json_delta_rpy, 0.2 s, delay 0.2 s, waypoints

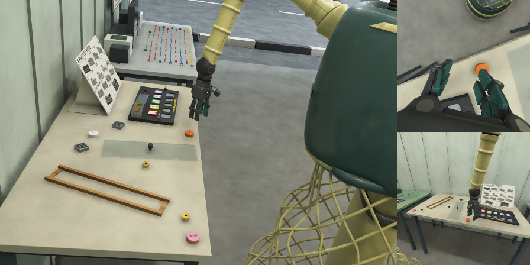R 627 -331 93, 0 0 -100, 35 94 0, 58. Base. Camera 319 1169 835, 17 -86 -48, -96 -26 13

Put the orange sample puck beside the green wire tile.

{"arm": {"position": {"x": 14.4, "y": 50.2, "z": -10.8}, "rotation": {"roll": 0.2, "pitch": -0.1, "yaw": 16.2}}, "base": {"forward": -0.2, "left": 0.0, "turn_left": 0.0}}
